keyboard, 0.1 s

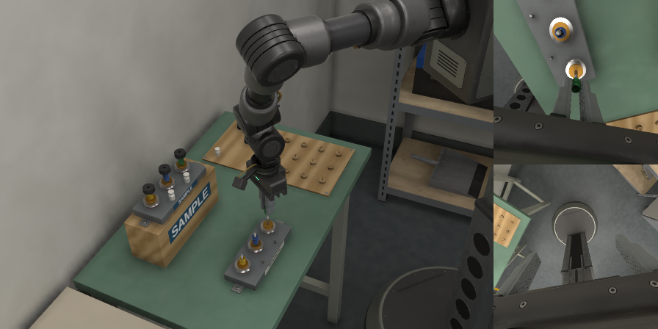R 556 647 1512, 0 100 0, 93 0 37, 110. L -3 1029 1067, 0 100 1, -51 0 86, 13. Base. Camera 1125, -3 64 77, 100 5 0

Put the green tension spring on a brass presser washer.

L> d1 f1 x3
